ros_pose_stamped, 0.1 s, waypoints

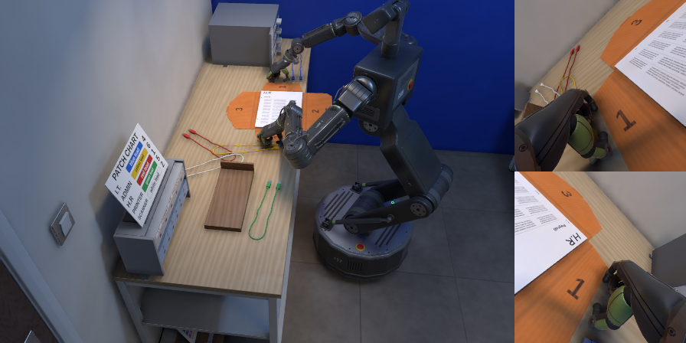R 632 -118 -3, -4 -3 -100, 77 63 -5, 27, tips 16 18 106, 16 76 107, 6 44 74, -10 40 66, -21 39 60. L 375 309 -4, -3 -2 -100, -91 -42 4, 27, tips 16 -18 107, 16 -75 106, 6 -44 74, -10 -40 66, -21 -39 60. Base. Camera -575 1599 1351, 45 -56 -69, -80 -60 -4
right_pose: {position: {x: 0.6316, y: -0.1182, z: -0.0029}, orientation: {x: -0.429, y: -0.903, z: 0.022, w: 0.011}}
right_gripper: {position: 0.0273}
right_thumb: {thumb_x: 0.0160, thumb_y: 0.0177, thumb_z: 0.1064}
right_index: {index_x: 0.0164, index_y: 0.0761, index_z: 0.1071}
right_middle: {middle_x: 0.0056, middle_y: 0.0438, middle_z: 0.0743}
right_ring: {ring_x: -0.0096, ring_y: 0.0402, ring_z: 0.0659}
right_little: {little_x: -0.0212, little_y: 0.0393, little_z: 0.0599}
left_pose: {position: {x: 0.3748, y: 0.3089, z: -0.0043}, orientation: {x: 0.843, y: -0.537, z: -0.008, w: 0.016}}
left_gripper: {position: 0.0268}
left_thumb: {thumb_x: 0.0161, thumb_y: -0.0178, thumb_z: 0.1065}
left_index: {index_x: 0.0164, index_y: -0.0755, index_z: 0.1062}
left_middle: {middle_x: 0.0063, middle_y: -0.0436, middle_z: 0.0740}
left_ring: {ring_x: -0.0100, ring_y: -0.0400, ring_z: 0.0662}
left_little: {little_x: -0.0213, little_y: -0.0393, little_z: 0.0597}
base: {forward: 0.0000, left: 0.0000, turn_left: 0.000}

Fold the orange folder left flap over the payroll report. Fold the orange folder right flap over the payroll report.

right_pose: {position: {x: 0.6292, y: -0.1150, z: -0.0029}, orientation: {x: -0.411, y: -0.911, z: 0.021, w: 0.012}}
right_gripper: {position: 0.0276}
right_thumb: {thumb_x: 0.0159, thumb_y: 0.0175, thumb_z: 0.1064}
right_index: {index_x: 0.0161, index_y: 0.0765, index_z: 0.1084}
right_middle: {middle_x: 0.0056, middle_y: 0.0438, middle_z: 0.0744}
right_ring: {ring_x: -0.0105, ring_y: 0.0403, ring_z: 0.0664}
right_little: {little_x: -0.0210, little_y: 0.0394, little_z: 0.0599}
left_pose: {position: {x: 0.3756, y: 0.3045, z: -0.0043}, orientation: {x: 0.828, y: -0.561, z: -0.009, w: 0.016}}
left_gripper: {position: 0.0276}
left_thumb: {thumb_x: 0.0161, thumb_y: -0.0177, thumb_z: 0.1064}
left_index: {index_x: 0.0166, index_y: -0.0765, index_z: 0.1077}
left_middle: {middle_x: 0.0066, middle_y: -0.0435, middle_z: 0.0739}
left_ring: {ring_x: -0.0101, ring_y: -0.0408, ring_z: 0.0658}
left_little: {little_x: -0.0213, little_y: -0.0384, little_z: 0.0600}
base: {forward: 0.0003, left: -0.0006, turn_left: -0.001}
